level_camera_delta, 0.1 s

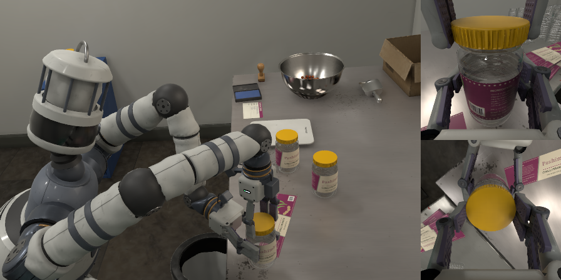R 39 789 883, 0 100 1, 61 0 79, 66. L 45 853 878, 71 14 -69, -69 0 -72, 67. Camera 948, -5 53 85, 100 10 0

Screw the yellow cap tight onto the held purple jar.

R500501499499536500493 L500498501500500500491
